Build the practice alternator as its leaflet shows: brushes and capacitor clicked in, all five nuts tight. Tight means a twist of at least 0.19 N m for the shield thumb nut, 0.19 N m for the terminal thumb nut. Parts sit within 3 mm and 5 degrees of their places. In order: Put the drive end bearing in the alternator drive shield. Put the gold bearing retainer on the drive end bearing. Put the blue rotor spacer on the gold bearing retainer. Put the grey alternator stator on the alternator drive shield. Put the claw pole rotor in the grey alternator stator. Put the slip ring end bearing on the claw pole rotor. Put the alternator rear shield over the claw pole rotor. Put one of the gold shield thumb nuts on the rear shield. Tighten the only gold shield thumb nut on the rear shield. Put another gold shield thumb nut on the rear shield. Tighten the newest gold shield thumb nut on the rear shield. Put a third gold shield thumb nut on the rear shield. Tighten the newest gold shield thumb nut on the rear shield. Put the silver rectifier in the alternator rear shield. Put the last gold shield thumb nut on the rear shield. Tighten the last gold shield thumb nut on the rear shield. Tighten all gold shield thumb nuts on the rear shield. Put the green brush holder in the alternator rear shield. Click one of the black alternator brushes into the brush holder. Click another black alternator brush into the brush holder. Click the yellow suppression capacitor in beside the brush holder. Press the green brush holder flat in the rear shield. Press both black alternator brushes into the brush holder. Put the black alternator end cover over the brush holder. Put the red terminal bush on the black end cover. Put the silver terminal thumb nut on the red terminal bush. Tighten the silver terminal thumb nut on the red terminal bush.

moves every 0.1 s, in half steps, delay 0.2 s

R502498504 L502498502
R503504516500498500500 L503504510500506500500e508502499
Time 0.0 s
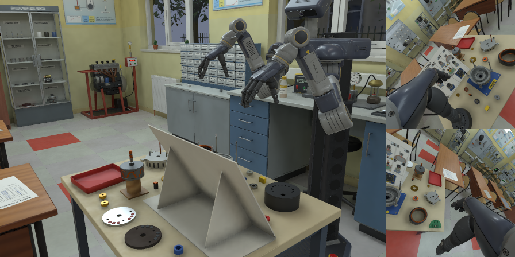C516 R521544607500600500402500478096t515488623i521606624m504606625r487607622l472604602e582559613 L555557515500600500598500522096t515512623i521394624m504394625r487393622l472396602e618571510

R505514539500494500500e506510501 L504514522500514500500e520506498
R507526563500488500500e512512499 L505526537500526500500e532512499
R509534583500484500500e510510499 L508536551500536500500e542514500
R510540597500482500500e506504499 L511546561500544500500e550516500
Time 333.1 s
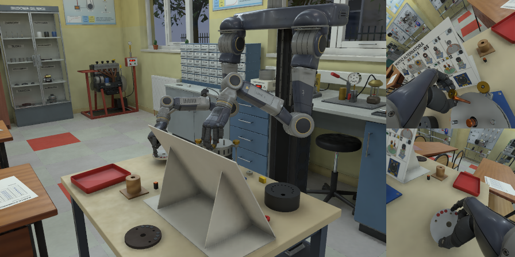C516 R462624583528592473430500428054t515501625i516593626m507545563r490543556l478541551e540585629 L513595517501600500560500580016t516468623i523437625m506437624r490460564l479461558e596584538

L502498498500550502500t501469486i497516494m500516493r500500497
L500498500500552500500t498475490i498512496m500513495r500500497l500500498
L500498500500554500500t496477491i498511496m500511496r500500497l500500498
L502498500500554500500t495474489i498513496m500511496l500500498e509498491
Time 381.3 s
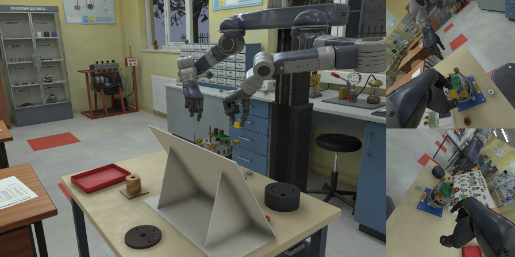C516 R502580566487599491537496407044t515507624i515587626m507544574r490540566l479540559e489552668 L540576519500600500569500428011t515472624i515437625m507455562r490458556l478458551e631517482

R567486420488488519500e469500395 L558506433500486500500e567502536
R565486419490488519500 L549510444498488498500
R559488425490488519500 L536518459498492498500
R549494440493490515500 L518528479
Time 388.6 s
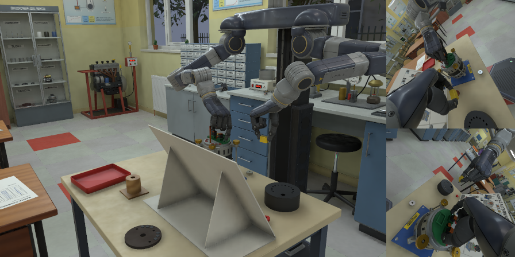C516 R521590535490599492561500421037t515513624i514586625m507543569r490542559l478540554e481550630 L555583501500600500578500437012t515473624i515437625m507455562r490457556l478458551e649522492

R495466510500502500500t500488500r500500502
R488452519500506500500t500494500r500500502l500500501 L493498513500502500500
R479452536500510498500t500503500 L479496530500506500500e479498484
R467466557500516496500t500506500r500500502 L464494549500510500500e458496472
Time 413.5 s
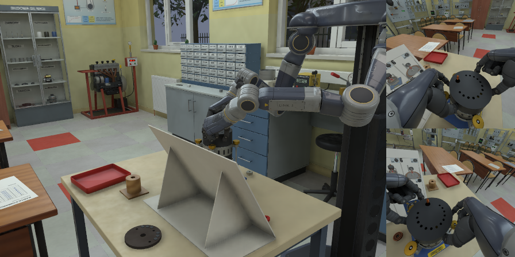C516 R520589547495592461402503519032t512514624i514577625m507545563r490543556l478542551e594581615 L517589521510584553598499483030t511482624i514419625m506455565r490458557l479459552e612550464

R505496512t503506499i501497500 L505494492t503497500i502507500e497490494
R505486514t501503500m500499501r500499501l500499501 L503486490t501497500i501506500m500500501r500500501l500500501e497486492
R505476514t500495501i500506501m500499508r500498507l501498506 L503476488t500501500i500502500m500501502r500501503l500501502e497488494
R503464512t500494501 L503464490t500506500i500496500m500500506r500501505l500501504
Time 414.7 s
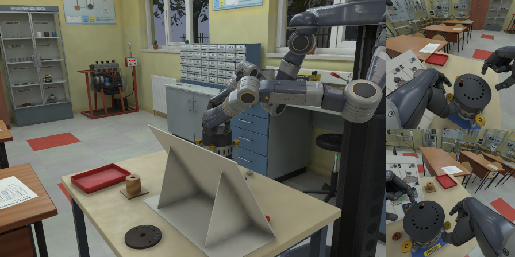C516 R521582551495592461402503519030t515516625i515578626m506544574r490541565l478540559e592580616 L517582517511584553598499482030t515484624i515422625m506456574r490459564l478460558e612546462

R498514498494492503500 L504512502494492501500r500501501l500501501
R496524498492486505500 L506522503490486503500
R498526496490484505500 L508524505490484503500
R499522494492488505500 L507520507492488503500
R499514490496494504500 L505516510496494502500
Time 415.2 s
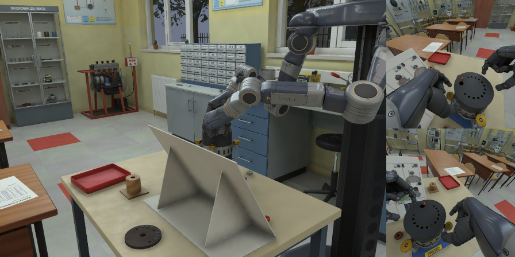C516 R520585551496590457401502513030t515516625i515578626m506544574r490540566l478540559e597582616 L517585517507586550599499487030t515484624i515422625m506456574r490460566l478461559e613547461

R499508488 L503510514
R501504488 L503504514
R501500490 L503500510
R505498494498502500500 L501498508500502500500
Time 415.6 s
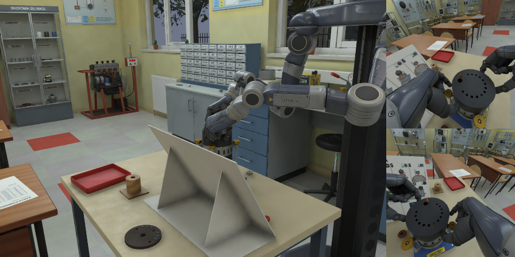C516 R520589549497588454400500507030t515516625i515578626m506544574r490540566l478540559e601583614 L518589519503588547600500493030t515484624i515422625m506456574r490460566l478461559e614549461

R506498497498506500500 L501498506500506500500
R508498497500508500500 L499498506500510500500
R510498495500510500500i501499499 L497498506500512500500
R510500495498512500500 L497498506500512500500t502499501i501501500
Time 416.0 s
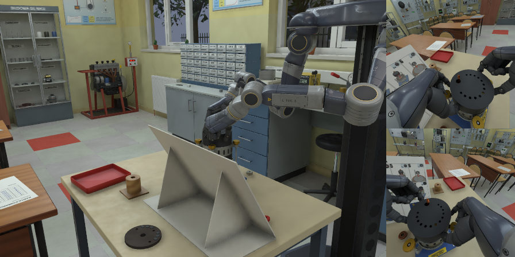C516 R520589548495588453401500510031t514515625i514578626m506544574r490540566l478540559e601583614 L517589520504588547600500490031t514485624i514422625m506456574r490460566l478461559e613549462

R510500497500510500500t503501499 L498498504500512500500
R510498497500510500500 L499498506502512500500
R508498497500508500500 L499498506502508500500t503498500i501501500
Rt503502500
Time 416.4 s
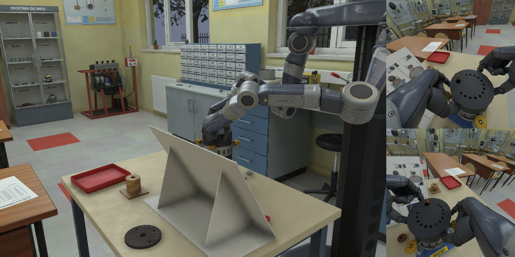C516 R521589547492588454402500518031t514515624i515578625m506544574r490540566l478540559e603584612 L516589520509588546598500482031t514485625i515422625m506456574r490460566l478461559e611548464

L504498504500502502500
Ri501499501
Rt504502501 L503498506500502500500
Ri501498501
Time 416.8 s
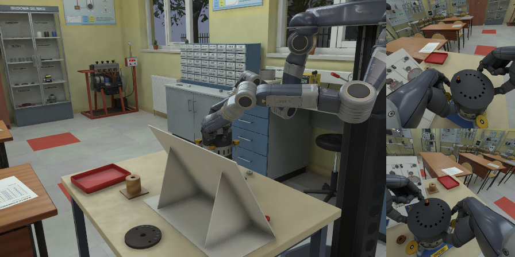C516 R521589547490589454402500521031t514516624i515579625m506544574r490540566l478540559e603584612 L516589520509588546598500480031t514484625i515422625m506456574r490460566l478461559e610548464

Lt503498499i501502500
R504500496 L506498505
R506500495498502500500 L506498505502502500500
R508498495498504500500t504499500i501500499 Lt503502500i501499500
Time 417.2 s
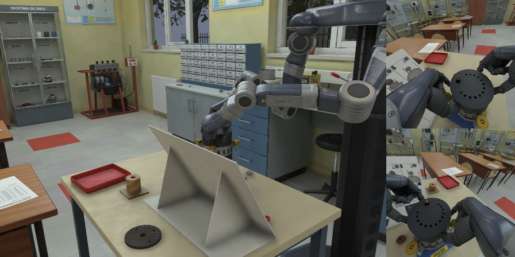C516 R521589547490589455402500521030t514516625i515579626m506544574r490540566l478540559e603584612 L516589520510589546598500479030t515484624i515421625m506456574r490460566l478461559e610547464

R508498497t504494500i501504499 L506500505t503506500i501495500
R506500499t504493500i501505499 L506500503t503506500i501494500
R504500502t503494500i501505500 L504498500500502500500t503506501i501495500
R503498506t502496500i501503500 L502498496
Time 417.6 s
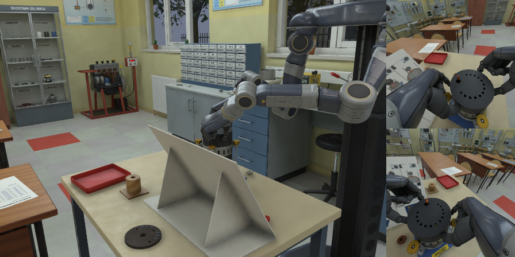C516 R522589547490588454403500522033t516514625i515580625m506544574r490540566l478540559e604584611 L516589520510588546598500479033t515486624i515420625m506456574r490460566l478461559e610548464

R505498510t499499500i500501501 L501498492t499501500
R505496512t497501500i499500500 L499496488t498499500i499501500
R505488512i499499500 L499486488t498498500e497488494
R505478510i499499500 L501478490e495484492
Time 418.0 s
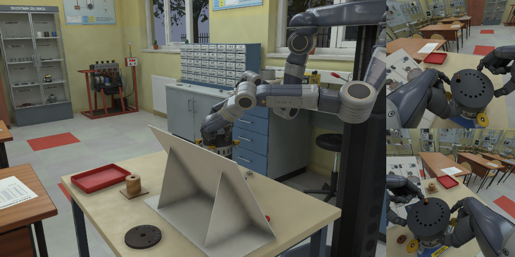C516 R523589548490588454403500522042t518508625i516585625m506544574r490540566l478540559e606584611 L516589519510588546597500478041t517492624i516415625m506456574r490460566l478461559e610548464

R503482506t499501500 L503480494
R502492502
L502498500
hold
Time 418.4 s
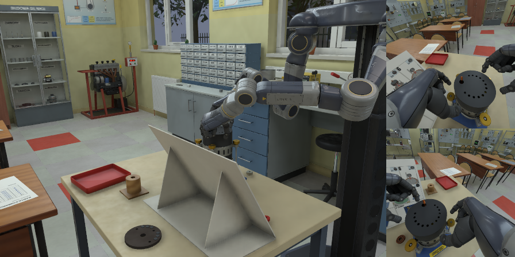C516 R523586550490588454403500522040t515509625i515584625m506544574r490540566l478540559e605584611 L516586517510588546598500478039t515490625i515416625m506456574r490460566l478461559e610545463

hold
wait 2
R504500500
hold
hold
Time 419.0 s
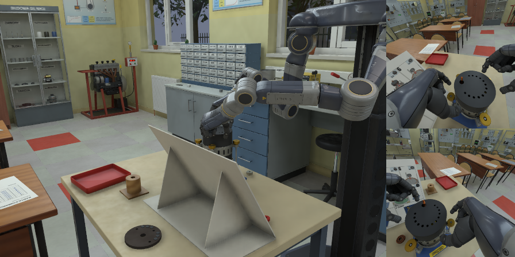C516 R523586550490588454403500522039t515509625i515584625m506544574r490540566l478540559e605584611 L516586517510588546598500478039t515490625i515416625m506456574r490460566l478461559e610545463

R504478500500498502500 L499506508
R506460499502496502500e456488520 L499512516
R510458497506490505500e456488522 L498510518
R514468495509482507500t500503500i500496500 L499504512
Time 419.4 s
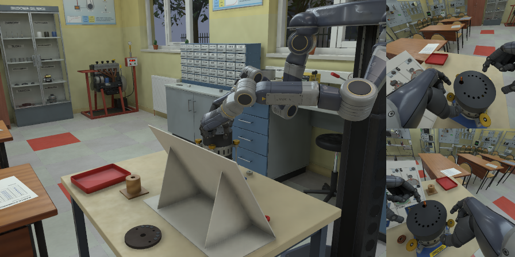C516 R524582550489588454402499521039t515510625i515584625m506544574r490540566l478540559e601583613 L515587519510588546597500478039t515490625i515416625m506456574r490460566l478461559e609546464

R523476494513472511500t500511500i500489500 L499500506
R529484490515464513500t500504500i500496500 L502498502
R533492489517458514500i500498500
R535498487521452516500t500503500i500497500e507498513
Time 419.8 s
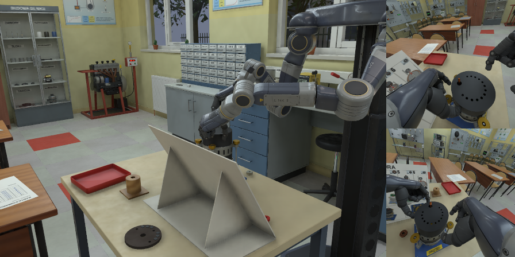C516 R528577548491591461400491501029t515516625i515576626m506544574r490540566l478540559e599582615 L515588520510588546597500478039t515490625i515416625m506456574r490460566l478461559e609546465

R535500487521450514500t500503500e500496518 L504498496
R537502489521448512500t500504500e490494521 L505496490
R537502487519448512500t500505499i500494499e480490524 L507484487
R537502487519448510500t500511498i501488498m500500497r500501498l501500498e470484527 L510474483t500497500i500504500
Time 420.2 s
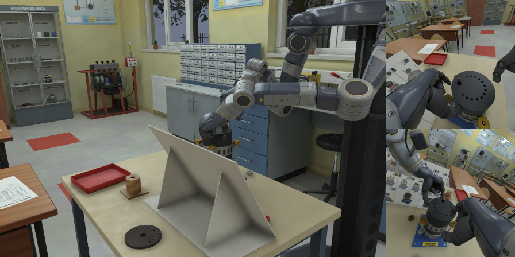C516 R534577546493596471407484468026t515518625i515574626m506544574r490540566l478540559e600582617 L515588520510588546598500478039t515490625i515416625m506456574r490460566l478461559e609546465

R537502487519448508500t500501500i500501500m500500501r500500501l501499500 L516484473498502502500t500490500i500511500
R537504487520448506500m500500501r500500501 L524504460492504503500t500490500
R535510487518448504500l500500501 L535520445488506505500t500497500i500504500
R533518487518450502500 L542526429485508507500t500500499i500502500e545512468
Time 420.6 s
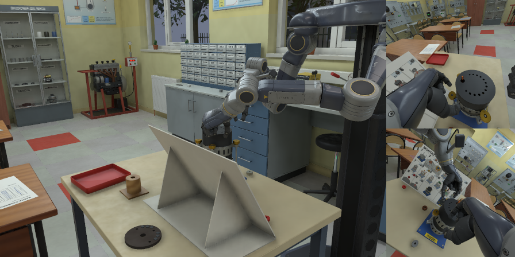C516 R542578544496599484428486432018t515524624i515569625m506544573r490540565l479539559e595579623 L517585515510589544597501477030t515484625i515423626m506456574r490460566l478461559e611545461

R533532489516454499500t500499500 L547528420483510507500t500499499i500504499e549510464
R529546488514458499500 L549530418481510506500t501491499i501510499m500500498r500500498l501499498e551512468
R521562492508470499500 L551530418481510506500t500499500i500501500m500501500r501500500l501500500e553514472
R514576495504482498500 L549530420481510506500t500493499i500505499m500500499r500500499l501500499e554512477
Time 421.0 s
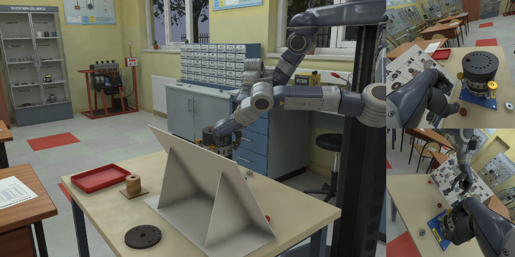C516 R549583542498600496458496410023t515521624i515573625m506544574r490540566l479539559e587575627 L526591499508594533596502471024t515481624i515428625m506456574r490460566l478461559e620548455

R510584499502490498500 L549530420481510506500t499502501i499495501m500500501r500500501l500500501e552512480
R506584501502496500500 L549530418481512506500e550510484
R502582502 L549530418481512506500e549508486
R500580502 L549534420482510504500t500501500i500499500e547508488
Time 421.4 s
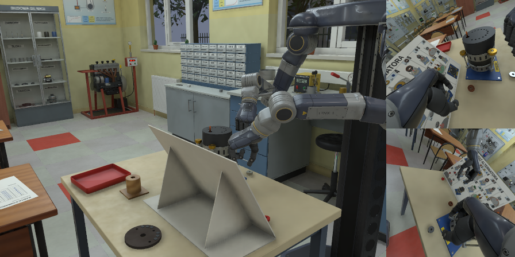C516 R551600541500600500470500405023t515521624i515573625m506544574r490540566l479539559e594577627 L536598480504598519593503464019t515477624i515430625m506456573r490460565l479461559e633551449

R500574500 L547540424482508504500e541510494
R502566500 L542550431484508503500e534514499
R502552502 L530568450488506501500e521520510
R502538502 L519576470492504501500e507524517
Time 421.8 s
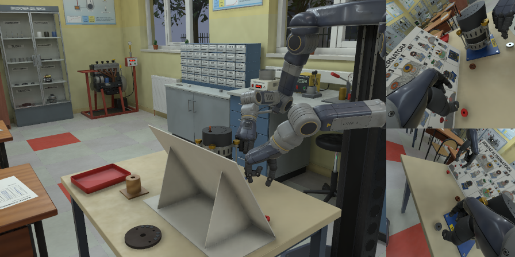C516 R551617540500600500470500405023t515521624i515573625m506544574r490540566l479539559e603580626 L546607462501600506590502457022t515479624i515428626m506456574r490460566l479461559e644554446

R502520502 L509566489e498520518
L504548498
L502524502
hold
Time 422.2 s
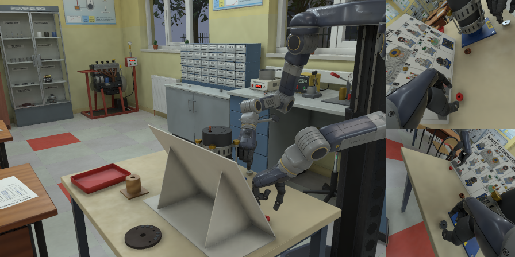C516 R551624540500600500470500405023t515521624i515573625m506544574r490540566l479539559e605580627 L549622456501600501589500454022t515479624i515428626m506456574r490460566l479461559e647558449

hold
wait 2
R502518502500498500500 L500516500498500500500
R502534502 L498532500
R500534502 L500534502
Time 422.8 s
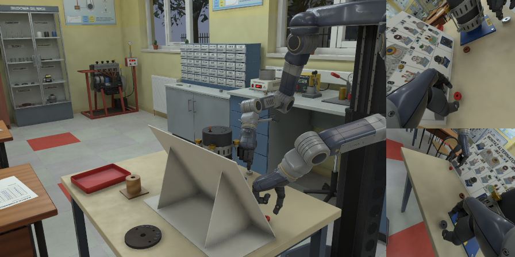C516 R551624541500600500470500405023t515521624i515573625m506544574r490540566l479539559e605580627 L549624456500600501589500454022t515479624i515428626m506456574r490460566l479461559e646559450

R502526502 L500524502
R504514502 L502514502500500502500
R502504502
hold
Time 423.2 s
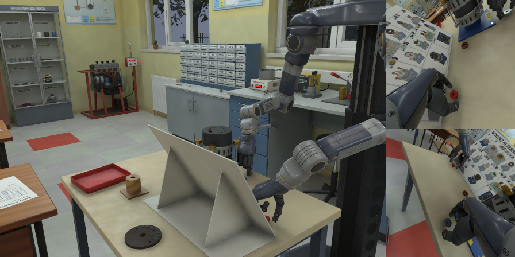C516 R551632541500600500471500404023t515521624i515573625m506544574r490540566l479539559e605580627 L549631456501600500589500454022t515479624i515427626m506456574r490460566l479461559e645562453

Rt500504500i500496500 Lt500495500i500505500
Rt500511500i500488500 Lt500488500i500511500
Rt500505499i500496499r500500499 Lt500495499i500505499
Rt500501500i500498500r501500500 Lt500498500i500503500
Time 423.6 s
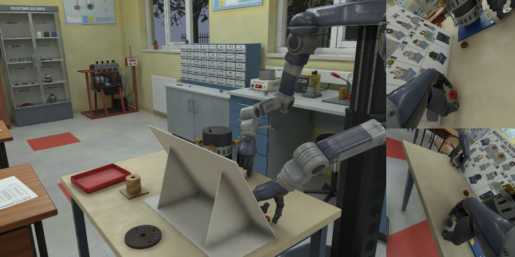C516 R551632541500600500471500404020t515523624i515571625m506544574r490540566l479539559e605580627 L549631456500600500589500454018t515477624i515430626m507456574r490460566l479461559e645562453

Rt500500499i500498500r500500501 Lt500500499i500502500
Rt501505499i501493499m500500499r500500499l500500499 Lt501495499i501507499m500500499r500500499
Rt501510498i501489497m500500497r500500497l500500497 Lt501491498i502511497m500500497r500500497l500500497
Rt501511498i502489497r500500497l501500497 Lt501489498i502511497l501500497
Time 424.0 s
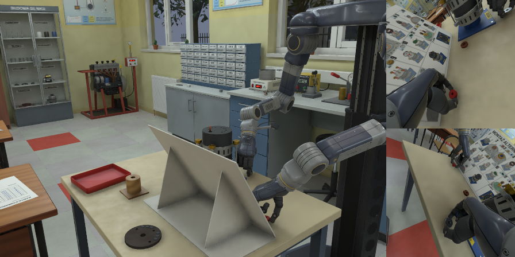C516 R551632541500600500471500404013t515527624i515566625m507544574r490540566l479539559e605580627 L549631456500600500589500454011t515472624i515436626m507456574r490460566l479461559e645562453

Ri501490497m500500497r500500497 Li501510497m500500497r500500497
R502496502m500500497r500500497l501501498 L502496502t501489497i501510497m500500497r500500497l501499498
R502492502m500500497r500500497l500500498 L502492502m500500497l500500498
R502486502m500500497r500500497l500500498 L502484500m500500497r500500497l500500498
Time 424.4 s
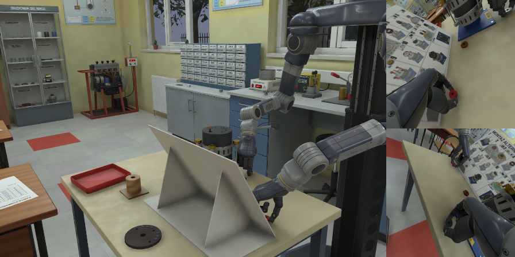C516 R551632541500600500471500404010t516529624i515564625m507544571r490540563l479539556e605580627 L549631456500600500589500454008t515470624i516438625m507456570r490460562l479461556e645562453

R502478500m500500497r500500497l500500498 L502476500m500500497r500500497l500500498
R502462500 L502462502
R502446502m500500497r500501498l500501498 L499446506m500500497r500499498l500499498e504480480
R502424502 L492426517e500472474
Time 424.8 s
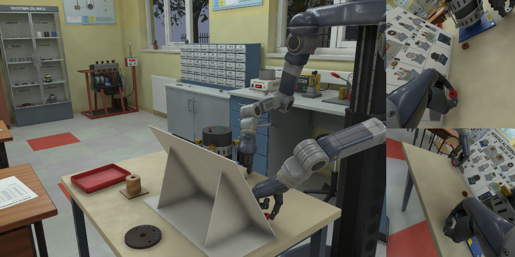C516 R551628541500600500470500404010t516529624i515564625m507544567r491540559l479540554e604580627 L549627456500600500589500454008t515470624i516438625m507456567r490460559l479460554e646560452

R502406502 L487412533e492470477
R497398506500498498500t500510497m500501498r499501499l500501499 L475418556m500499498r499499499l500499499e479472484
R489398509 L466432571500498500500
R476404518500494500500 L461444583
